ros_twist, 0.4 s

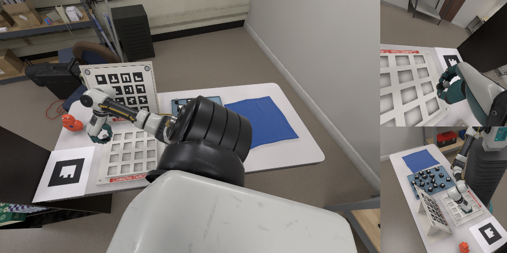R 478 -295 97, -2 0 -100, 40 92 -1, 17, tips 15 30 124, 24 63 125, 6 62 125, -10 43 56, -22 42 51. Base. Head -75 57. Camera 12 -73 724, 13 -52 -84, -97 -26 1

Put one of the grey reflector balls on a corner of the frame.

twist: {linear: {x: 0.136, y: -0.126, z: -0.057}, angular: {x: 0.00, y: -0.03, z: -0.46}}
gripper: {position: 0.003}
thumb: {thumb_x: 0.000, thumb_y: 0.000, thumb_z: 0.000}
index: {index_x: 0.000, index_y: 0.000, index_z: 0.000}
middle: {middle_x: 0.000, middle_y: 0.000, middle_z: 0.000}
ring: {ring_x: 0.000, ring_y: 0.000, ring_z: 0.000}
little: {little_x: 0.000, little_y: 0.000, little_z: 0.000}
cmd_vel: {linear: {x: 0.000, y: 0.000}, angular: {z: 0.000}}
head: {pan: 0.00, tilt: 0.00}
